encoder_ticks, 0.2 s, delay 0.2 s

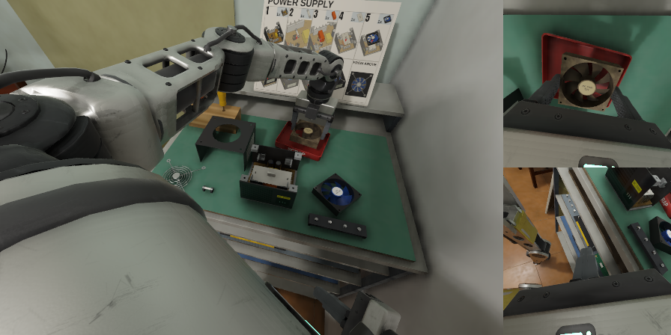R joints -28 9 -17 131 -137 74 -97, 232 -13 29, 17 76 -63, 86 20 47, 0. L joints 83 26 -103 44 -82 74 -146, 594 271 71, 0 0 -100, 28 -96 0, 91. Torso joints 478. Base. Head 44 51. Camera 95 53 506, 45 44 -78, 69 -72 0
1725,2155,1856,3540,495,2890,941,0,2995,2345,871,2548,1111,2893,387,91,478,0,0,2048,2547,2628

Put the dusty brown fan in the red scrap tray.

1725,2155,1856,3540,495,2890,941,0,2991,2343,870,2549,1109,2888,384,81,478,0,0,2048,2546,2627
